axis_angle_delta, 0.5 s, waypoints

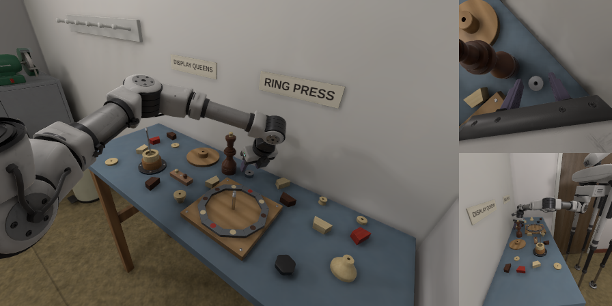R 823 -154 40, 31 36 -88, 76 -65 0, 52. Base. Camera 189 -365 498, 77 36 -52, 45 -89 5

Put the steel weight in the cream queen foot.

position: -0.2 0.0 -1.6; gripper: 1.2
base: 0.0 0.0 0.0
